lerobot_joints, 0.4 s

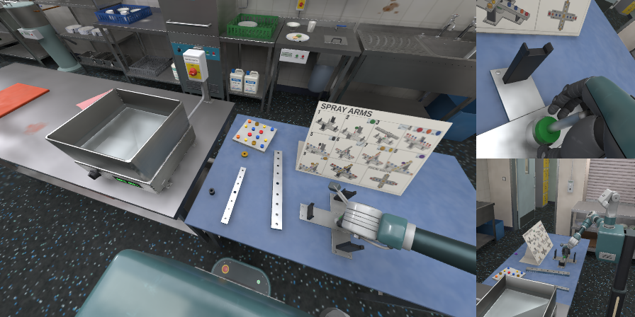R joints 85 69 -126 128 -152 81 -49, 395 -308 46, 0 1 -100, 61 -79 -1, 41, tips 15 19 124, 24 74 125, 6 75 125, -10 40 66, -21 39 59. Torso joints 795. Base. Head 18 54. Camera 123 17 648, 56 18 -81, 30 -95 0
{"j1.pos": 85.1, "j2.pos": 69.2, "j3.pos": -126.5, "j4.pos": 127.5, "j5.pos": -151.5, "j6.pos": 81.0, "j7.pos": -49.4, "grip.pos": 43, "thumb_x.pos": 15.1, "thumb_y.pos": 18.5, "thumb_z.pos": 124.5, "index_x.pos": 23.5, "index_y.pos": 74.1, "index_z.pos": 125.1, "middle_x.pos": 5.9, "middle_y.pos": 74.8, "middle_z.pos": 124.9, "ring_x.pos": -9.8, "ring_y.pos": 40.3, "ring_z.pos": 65.7, "little_x.pos": -21.0, "little_y.pos": 38.8, "little_z.pos": 59.4, "t1.pos": 795.4, "forward.pos": 0.0, "left.pos": 0.0, "turn_left.pos": 0.0, "pan.pos": 17.5, "tilt.pos": 53.7}

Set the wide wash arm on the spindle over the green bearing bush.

{"j1.pos": 92.3, "j2.pos": 74.7, "j3.pos": -122.0, "j4.pos": 133.9, "j5.pos": -144.2, "j6.pos": 86.4, "j7.pos": -57.1, "grip.pos": 42, "thumb_x.pos": 15.3, "thumb_y.pos": 18.1, "thumb_z.pos": 124.5, "index_x.pos": 23.5, "index_y.pos": 74.2, "index_z.pos": 125.1, "middle_x.pos": 5.9, "middle_y.pos": 74.0, "middle_z.pos": 124.8, "ring_x.pos": -9.8, "ring_y.pos": 40.4, "ring_z.pos": 65.5, "little_x.pos": -20.7, "little_y.pos": 38.8, "little_z.pos": 59.4, "t1.pos": 795.4, "forward.pos": 0.0, "left.pos": -0.1, "turn_left.pos": 0.0, "pan.pos": 17.5, "tilt.pos": 53.7}
